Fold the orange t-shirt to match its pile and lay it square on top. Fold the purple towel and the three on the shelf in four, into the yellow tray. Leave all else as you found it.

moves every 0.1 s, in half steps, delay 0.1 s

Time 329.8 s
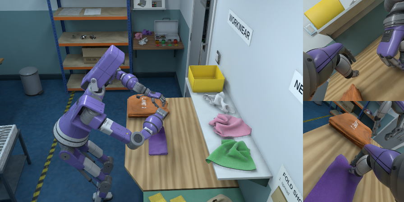C534 R513822641500600498495502600000t516534624i522549625m504547626r488547621e477780557 L519796674541591492411542518031t515476624i521430625m504431625r487430622e426758738

R501474474520500501500
R502476470522500503500
R502480468524500503500
R502480466526500501500
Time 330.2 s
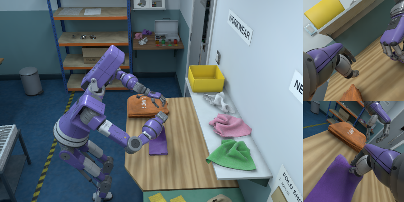C534 R514816636499599515495485599000t516534624i522550625m504548626r488547621e474782549 L519796674541591492411542518031t515476624i521430625m504431625r487430622e426758738

R502482460528500501500
R502484458528500501500
R502486454528500501500
R503488452530500502500
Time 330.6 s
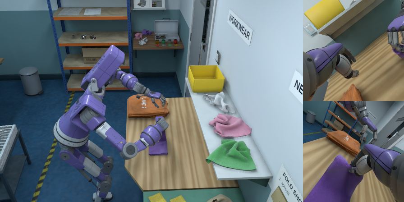C534 R514812628499594534495466594000t516535624i522550626m503548626r488547621e468786540 L519796674541591492411542518031t515476624i521430625m504431625r487430622e426758738

R503492450530500502500
R503496448530500504500
R503502448530498504500
R503510448528498501500e469516484
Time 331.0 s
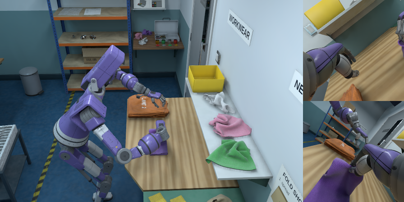C534 R514809618498585553496447584000t516535624i522550626m503548626r488547621e460790534 L519796674541591492411542518031t515476624i521430625m504431625r487430622e426758738

R503514452526500501500e473516489
R503518450526500501500e476518495
R503520452526500503500e480518501
R502520454524500503500
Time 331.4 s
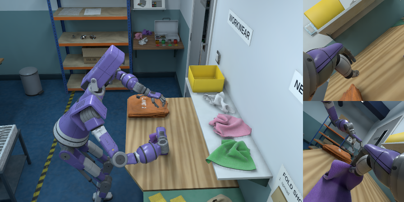C534 R515812610497574567496433574000t516536624i522551626m503548626r488547621e454794531 L519796674541591492411542518031t515476624i521430625m504431625r487430622e426758738

R502524456520500501500
R502526460518500501500
R502530460514500501500
R502532464512500501500
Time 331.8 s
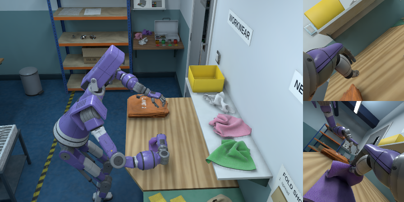C534 R515816600496561579497421561000t516536624i522551626m503548626r488547621e451797533 L519796674541591492411542518031t515476624i521430625m504431625r487430622e426758738

R502530470510500501500
R501526474508500500500
R501516484
hold
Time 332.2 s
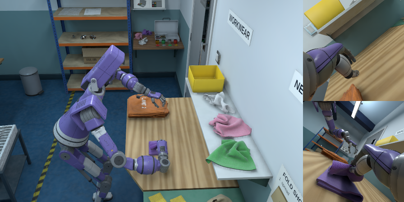C534 R516822594496556583497417556000t516537624i522551626m503548626r488547621e452797535 L519796674541591492411542518031t515476624i521430625m504431625r487430622e426758738

hold
hold
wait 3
R501510490498500500500
R503522482496500500500
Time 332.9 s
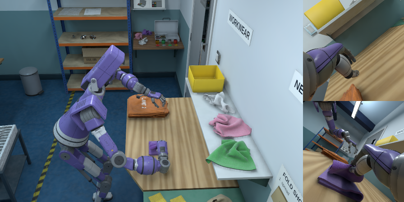C534 R516822594496556583497417556000t516537624i522551626m503548626r488547621e452797535 L519796674541591492411542518031t515476624i521430625m504431625r487430622e426758738

R503526478494500502500
R501524480494498500500
R501516486494500500500
hold
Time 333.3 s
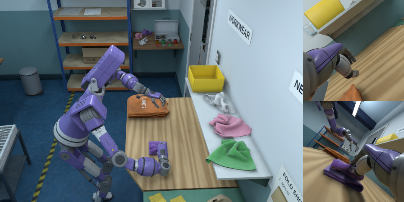C534 R516827589496559581497419559000t516536624i522551626m503548626r488547621e454796535 L519796674541591492411542518031t515476624i521430625m504431625r487430622e426758738

hold
hold
Rt505540479
R500498500t504535483i497478489m502491494r499503501
Rt501515494i499496497m501505498r499512502
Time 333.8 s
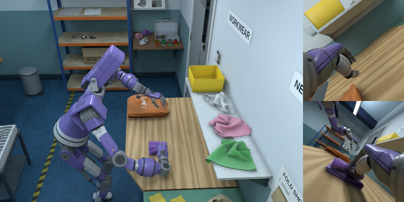C534 R516828589496560580497420560000t516537624i522551626m504548626r488547621e454796535 L519796674541591492411542518031t515476624i521430625m504431625r487430622e426758738

R500496500t499491500i499514500m499515500r499524502
Rt498484501i499519500m498518500r500516500
R500496498t498481501i499519499m498517499r501508498
R500496498t499489500i500510499m499511499r501505498
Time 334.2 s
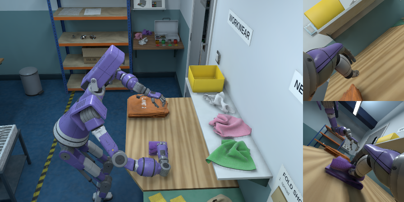C534 R516827589496560580497420560024t515527624i521567626m505565626r487567623e454796535 L519796674541591492411542518031t515476624i521430625m504431625r487430622e426758738

R500496500t500497500i500502500m499505500
R500496500t500501500i500499500r500504500
hold
R500498500m500499500
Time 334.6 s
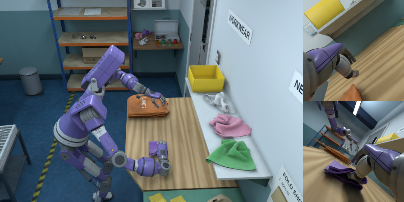C534 R516826589496560580497420560036t515521624i521572625m504573625r487572621e453796534 L519796674541591492411542518031t515476624i521430625m504431625r487430622e426758738

R500498500
R500496500
R500496500
R500496500
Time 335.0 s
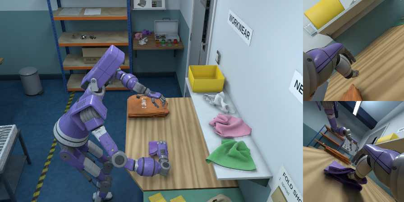C534 R516826589496560580497420560035t515522624i521572625m504572625r487572621e453796534 L519796674541591492411542518031t515476624i521430625m504431625r487430622e426758738

hold
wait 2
R500502500t500505500i500495500m500495500r500496500
R500504498
R500504498t500505500i500495500m500495500r500495500
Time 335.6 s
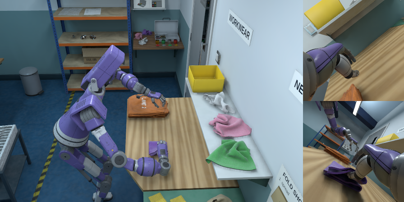C534 R516825589496560580497420560033t515523624i521571625m504571625r487571621e453796534 L519796674541591492411542518031t515476624i521430625m504431625r487430622e426758738

R500504498t500504500i500495500m500495500r500496500
R500506498t500504500i500495500m500495500r500496500
R500506498t500504500i500495500m500495500r500495500
R500504498t500504500i500495500m500495500r500496500
